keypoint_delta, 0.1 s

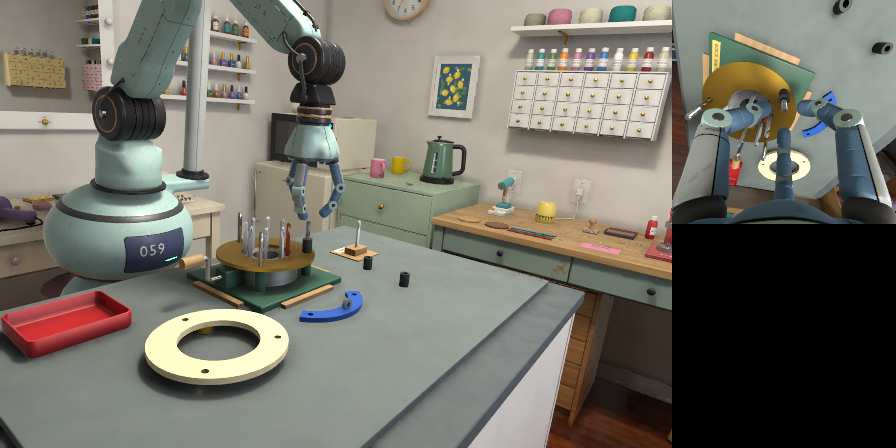R -35 186 813, 1 100 0, 66 -1 -75, 35, tips 0 -25 146, 22 13 147, -22 13 147. Base. Camera 334, 2 25 97, 100 -7 0

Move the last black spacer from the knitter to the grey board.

R500513499t500500500i500500500m500500500 B500500500
